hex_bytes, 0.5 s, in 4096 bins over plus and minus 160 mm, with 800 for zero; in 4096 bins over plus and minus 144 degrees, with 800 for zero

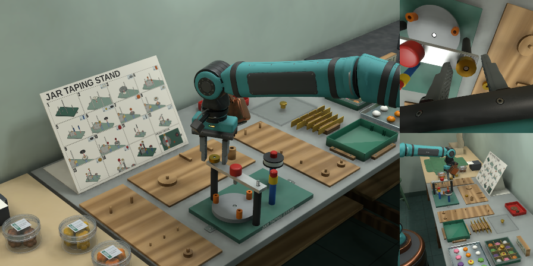R 37 864 1443, 0 100 0, -95 0 33, 46. Base. Camera 997, 0 48 88, 100 0 0

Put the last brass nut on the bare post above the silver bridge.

3DF8676368037FF62394D800800800
